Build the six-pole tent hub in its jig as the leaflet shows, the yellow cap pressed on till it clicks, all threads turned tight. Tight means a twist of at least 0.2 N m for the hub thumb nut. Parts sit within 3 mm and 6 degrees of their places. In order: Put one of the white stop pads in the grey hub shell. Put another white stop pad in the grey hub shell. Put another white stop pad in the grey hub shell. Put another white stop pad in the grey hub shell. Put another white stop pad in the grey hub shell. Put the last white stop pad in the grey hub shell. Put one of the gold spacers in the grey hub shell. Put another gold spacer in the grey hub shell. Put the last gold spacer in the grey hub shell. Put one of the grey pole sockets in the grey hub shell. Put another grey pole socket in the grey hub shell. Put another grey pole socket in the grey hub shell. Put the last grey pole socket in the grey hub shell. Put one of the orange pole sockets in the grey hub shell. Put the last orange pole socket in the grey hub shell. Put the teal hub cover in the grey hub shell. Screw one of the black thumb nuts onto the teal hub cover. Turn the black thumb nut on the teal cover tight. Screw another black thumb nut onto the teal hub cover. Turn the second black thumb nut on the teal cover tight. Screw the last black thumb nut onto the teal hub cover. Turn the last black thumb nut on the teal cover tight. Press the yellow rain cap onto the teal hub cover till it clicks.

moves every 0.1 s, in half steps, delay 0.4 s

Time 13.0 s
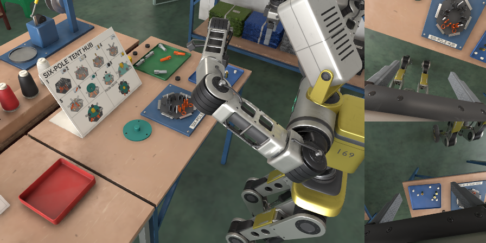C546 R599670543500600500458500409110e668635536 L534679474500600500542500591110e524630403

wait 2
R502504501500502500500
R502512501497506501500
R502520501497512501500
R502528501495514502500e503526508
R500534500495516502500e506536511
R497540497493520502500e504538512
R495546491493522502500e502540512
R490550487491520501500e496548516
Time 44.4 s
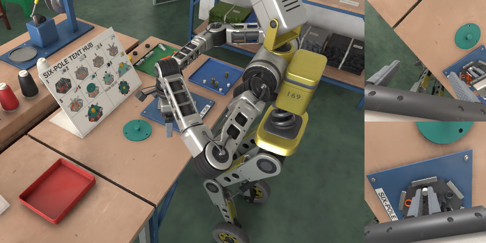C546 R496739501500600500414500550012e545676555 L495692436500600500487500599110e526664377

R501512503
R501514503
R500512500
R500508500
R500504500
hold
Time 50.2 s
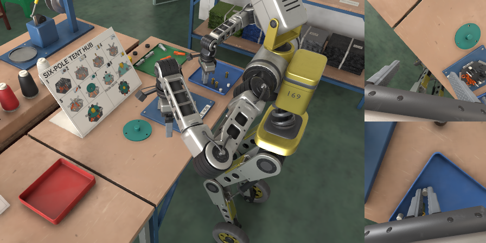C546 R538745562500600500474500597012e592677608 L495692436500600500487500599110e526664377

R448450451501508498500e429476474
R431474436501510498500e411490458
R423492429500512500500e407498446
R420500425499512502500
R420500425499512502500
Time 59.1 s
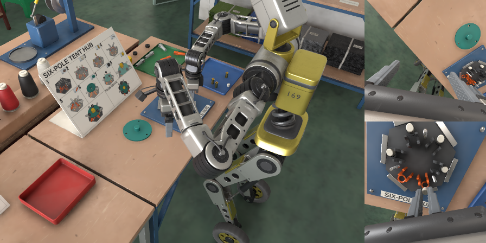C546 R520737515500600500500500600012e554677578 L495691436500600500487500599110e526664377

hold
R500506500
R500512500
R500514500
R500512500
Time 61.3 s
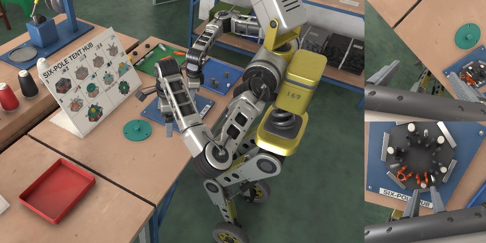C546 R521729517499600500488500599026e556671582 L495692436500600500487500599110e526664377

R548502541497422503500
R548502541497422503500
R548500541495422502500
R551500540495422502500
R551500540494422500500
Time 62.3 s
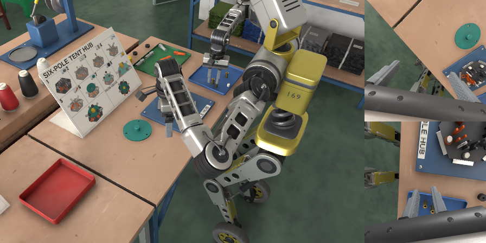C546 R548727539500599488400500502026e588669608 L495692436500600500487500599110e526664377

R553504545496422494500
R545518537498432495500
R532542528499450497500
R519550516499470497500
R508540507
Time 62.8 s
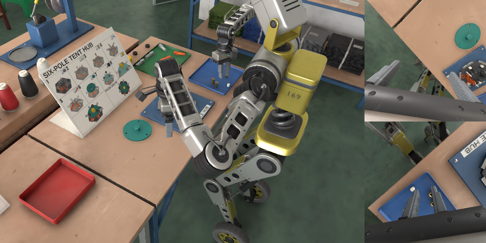C546 R562727551512598486425499434026e604667613 L495692436500600500487500599110e526664377

R500524500500498500500
R498510499
hold
hold
R500482500
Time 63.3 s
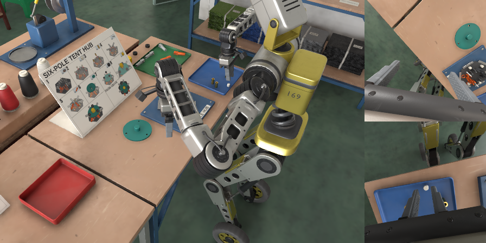C546 R568737556518598489450500414026e608672613 L495692436500600500487500599110e526664377

R500466500499500497500
R500464500493500486500
R500472500487500478500
R500498500487500478500
R502526501488500480500
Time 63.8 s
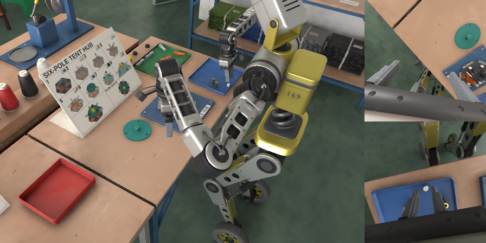C546 R568735556518598489450500414026e608670613 L495692436500600500487500599110e526664377

R502534501e488510497
R500528500
R500516500500500500500
hold
hold
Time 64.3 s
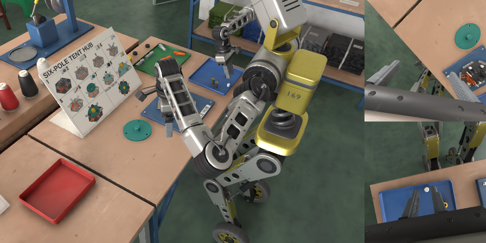C546 R568734556535592480450500414026e604672612 L495692436500600500487500599110e526664377

hold
R500482500
R500470500
hold
R500504500501498498500
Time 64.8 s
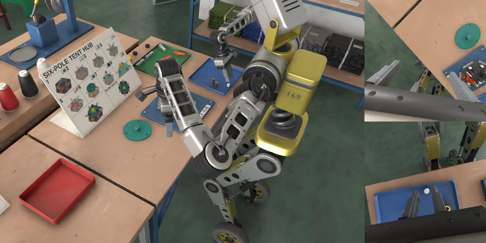C546 R568737556535591479450500414026e604672612 L495692436500600500487500599110e526664377

R500518500
R500524500500500500500
R500516500
hold
hold
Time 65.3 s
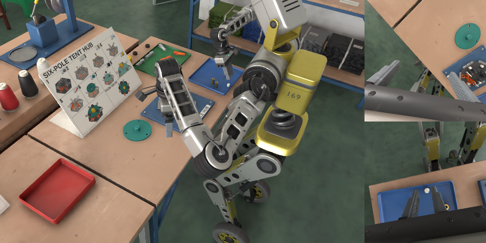C546 R568735556536591480450500413026e603671612 L495692436500600500487500599110e526665377

R500482500
R500470500
R500482500
R500504500
R500518500
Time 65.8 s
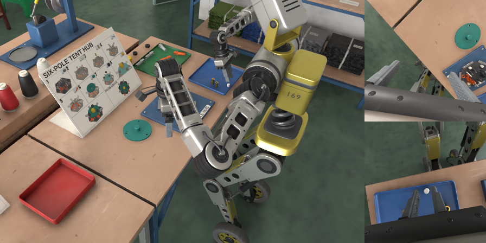C546 R568735556535591480450500413026e604672612 L495692436500600500487500599110e526665377

R500524500
R500516500
hold
hold
R500482500
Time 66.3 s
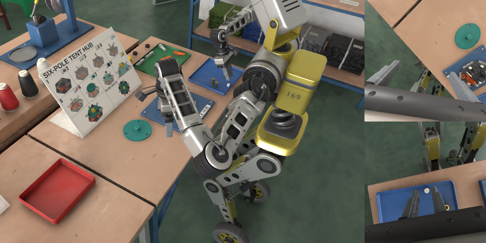C546 R568736556535591480450500413026e603672612 L495692436500600500487500599110e526665377

R500470500
R500482500
R500504500
R500518500
R500522500
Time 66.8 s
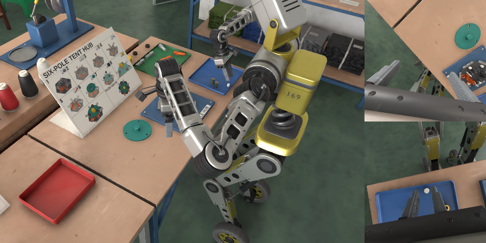C546 R568734556535591480450500413026e604671612 L495692436500600500487500599110e526664377

R500516500
hold
hold
hold
R500482500
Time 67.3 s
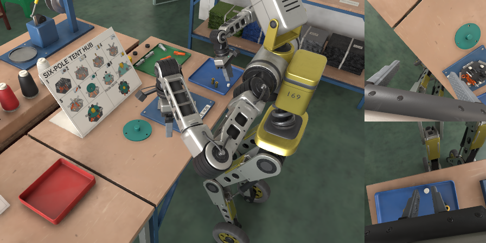C546 R568737556535591480450500413026e603673612 L495692436500600500487500599110e526665377

R500470500
hold
R500504500
R500518500
R500522500
R500514500
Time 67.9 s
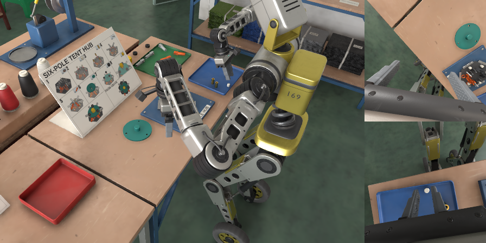C546 R568733556535591480450500413026e604671612 L495692436500600500487500599110e526664377

hold
hold
R500506500504500506500
R500512500507500514500e508494501
R500518500512502520500
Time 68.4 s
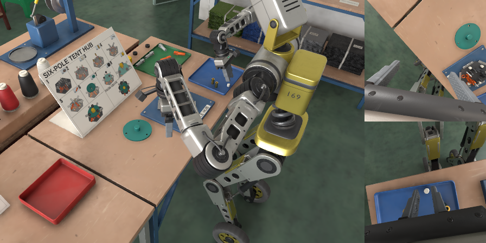C546 R568737556535591480450500413026e604673612 L495692436500600500487500599110e526665377

R499520502516502526500
R500522500517500528500
R498522499517500528500
R498520499514500525500
R500516500510500519500
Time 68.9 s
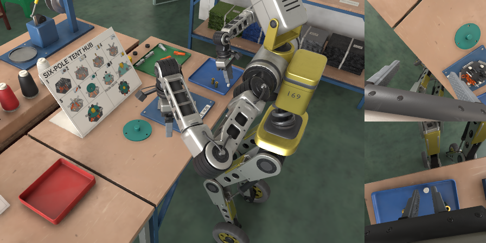C546 R568740556524596486449500414026e607673613 L495692436500600500487500599110e526664377

R500512500506500511500
R500510500503500508500
hold
hold
R500500500
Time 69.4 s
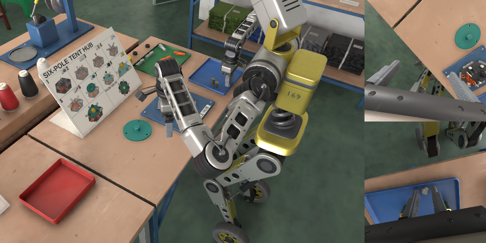C546 R568745556503600499449500414026e610675613 L495692436500600500487500599110e526664377

R500500500500500500474
hold
hold
hold
R500494500499500497500
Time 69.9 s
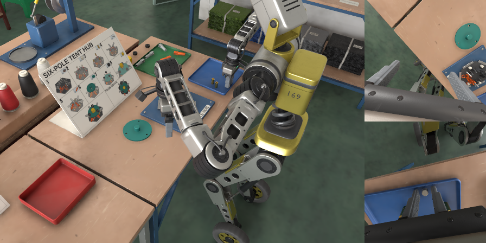C546 R568746556500600499449500414015e610675613 L495692436500600500487500599110e526664377

R500482500497500492500
R494460500493500486500
R486434499488500480500
R476420490487502478500
R465422475488506480500e442468494
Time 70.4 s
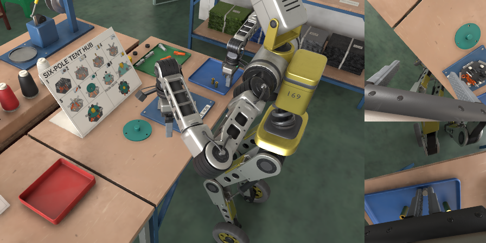C546 R568744556503600498449500414012e610675613 L495692436500600500487500599110e526664377

R449444456494510489500e420476485
R433474437500516500500e400490471
R425494423504520506500e394498462
R424502420505522509500
R423502422505522509500
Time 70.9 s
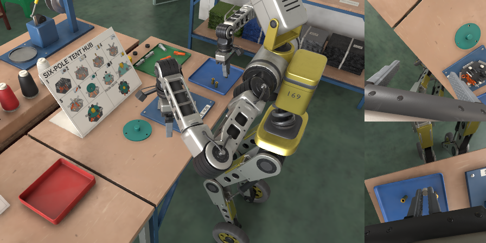C546 R560726551518598489446500416012e597667611 L495692436500600500487500599110e526664377

R425502423507522509500
R425500423507522509500
R423500422507522509500
R423500424507522509500
R423502424507522509500
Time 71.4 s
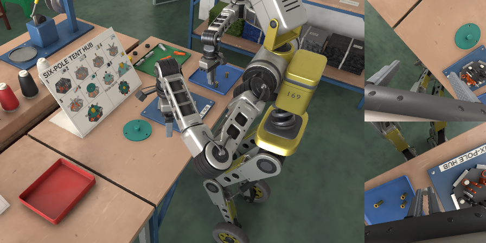C546 R539725530510599491430501428012e569667597 L495691436500600500487500599110e526664377

R426508427508522507500
R432518432506520507500
R449534450504514506500
R473556476503508503500
R491560494501502503500
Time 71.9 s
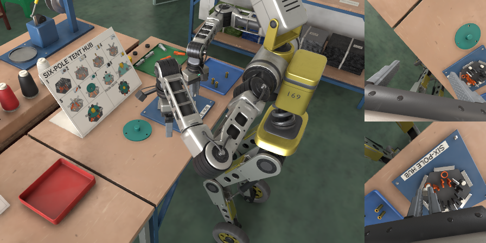C546 R519726509503600497417501445012e551666574 L495692436500600500487500599110e526664377

R497546501
R499526502
R500512500
hold
hold
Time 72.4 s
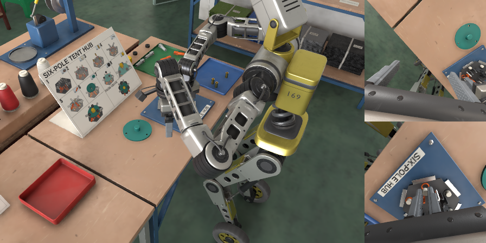C546 R512738502500600500413500450012e547672564 L495692436500600500487500599110e526664377

hold
R501504503
R501510503
R500514500
R500512500
R500508500
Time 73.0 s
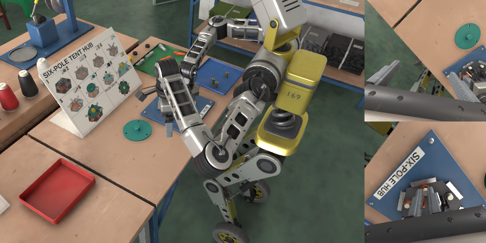C546 R512740502500600500413500450012e547673564 L495692436500600500487500599110e526664377

hold
hold
R500500500500500500511
hold
hold
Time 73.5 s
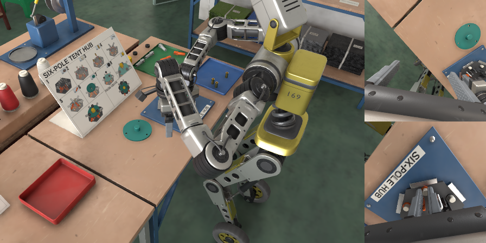C546 R512742502500600500413500450012e547674564 L495692436500600500487500599110e526664377

hold
R500490500
R500472500
R504448506
R510428517501500498503
R523434539
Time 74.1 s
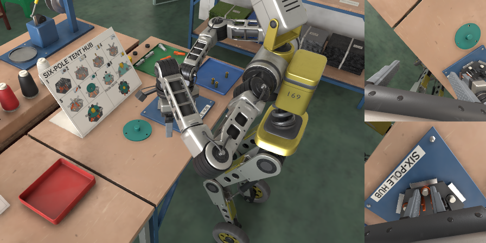C546 R512741502500600500413500450023e547674564 L495692436500600500487500599110e526664377

R540464567
R554490586500500500500
R558498592
R558500592
R558502592
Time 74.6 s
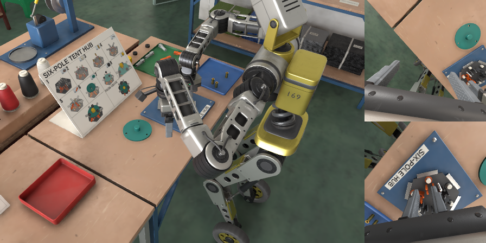C546 R516727508500600500413500450026e551666574 L495692436500600500487500599110e526664377

R558502592
R560502593e589488570
R560502593
R558500592
R551512583
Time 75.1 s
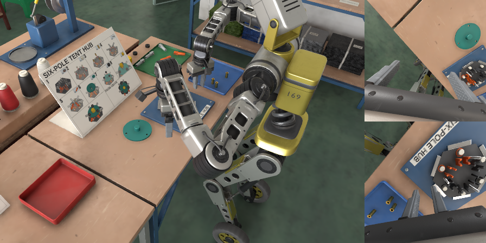C546 R531727533500600500413500450026e570665597 L495692436500600500487500599110e526664377

R541534566
R527544541
R512538518
R502524505
R500510500
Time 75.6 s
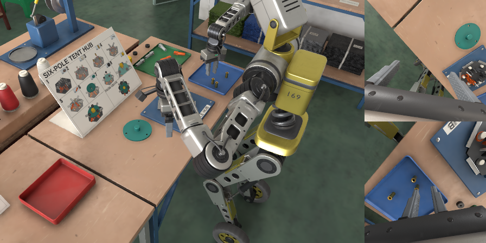C546 R546728557500600499413500450026e596665611 L495691436500600500487500599110e526665377

hold
R498500499
hold
R500506500
R502518501
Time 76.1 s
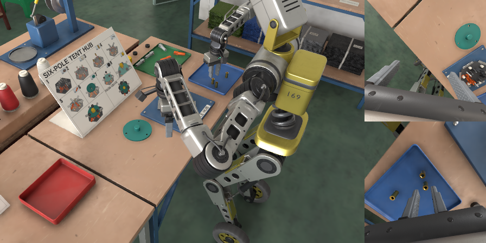C546 R549736561500600500413500450026e598668612 L495692436500600500487500599110e526665377

R500524500
R497522501
R499518502
R500512500
R500506500
